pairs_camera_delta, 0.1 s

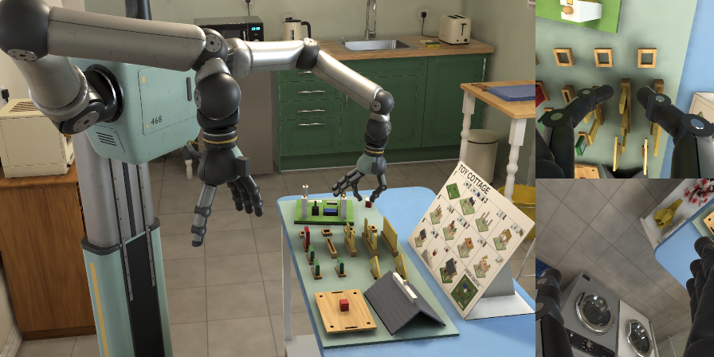R -78 77 1061, 2 92 39, 57 -33 75, 126, tips 0 -75 145, 23 74 147, 0 74 147, -23 74 147. L 316 58 1868, -9 92 38, 100 8 4, 22, tips 0 21 145, 23 -102 130, 0 -19 147, -23 -101 130. Base. Camera 1722, -3 -92 -39

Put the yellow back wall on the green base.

R: position x=-1 y=+0 z=+0 rotation rx=+0.0 ry=+0.1 rz=-0.1 | L: position x=+32 y=+24 z=-42 rotation rx=+0.3 ry=-2.9 rz=-1.7 grip=-1 thumb thumb_x=+0 thumb_y=+0 thumb_z=+0 index index_x=+0 index_y=+0 index_z=+0 middle middle_x=+0 middle_y=+0 middle_z=+0 ring ring_x=+0 ring_y=-1 ring_z=-1 | base forward=+0 left=+0 turn_left=+0.0
